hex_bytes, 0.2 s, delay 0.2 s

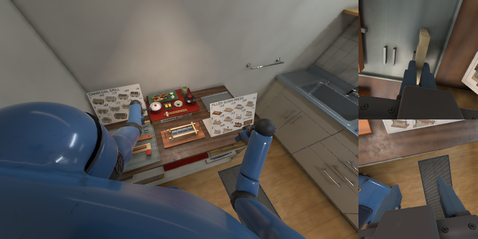R 376 633 329, 10 95 28, 95 -18 26, 64. L -314 857 589, 0 100 -1, -31 1 95, 11. Base. Head 24 54. Camera 1742, 0 81 59, 100 0 0

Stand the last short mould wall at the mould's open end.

80080080080080080050D8027FD67D800800800FFF800800800800800
